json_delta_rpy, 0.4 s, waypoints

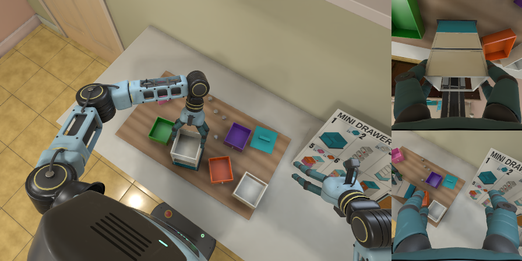R 451 -288 1190, 56 32 -77, 50 -86 0, 112, tips 19 -66 131, 19 66 131, -19 66 131, -19 -66 131. L 409 108 999, -50 -14 -86, 26 -97 0, 90, tips 18 53 132, 19 -53 132, -19 -53 132, -19 52 132. Base. Camera 160 -69 1855, 31 19 -93, 50 -86 0

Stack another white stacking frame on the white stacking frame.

{"right": {"position": {"x": 0.3, "y": -0.1, "z": -0.4}, "thumb": {"thumb_x": 0.0, "thumb_y": 0.1, "thumb_z": 0.0}, "index": {"index_x": 0.0, "index_y": -0.1, "index_z": 0.0}, "middle": {"middle_x": 0.0, "middle_y": -0.1, "middle_z": 0.0}, "ring": {"ring_x": 0.0, "ring_y": 0.1, "ring_z": 0.0}}, "left": {"position": {"x": -2.5, "y": 0.6, "z": -11.7}, "rotation": {"roll": 0.3, "pitch": -1.3, "yaw": 0.0}, "grip": 0.67, "thumb": {"thumb_x": 0.1, "thumb_y": -34.5, "thumb_z": -1.9}, "index": {"index_x": 0.0, "index_y": 54.2, "index_z": -9.0}, "middle": {"middle_x": 0.0, "middle_y": 53.2, "middle_z": -9.1}, "ring": {"ring_x": 0.0, "ring_y": -53.7, "ring_z": -9.2}}, "base": {"forward": 0.0, "left": -0.1, "turn_left": 0.0}}
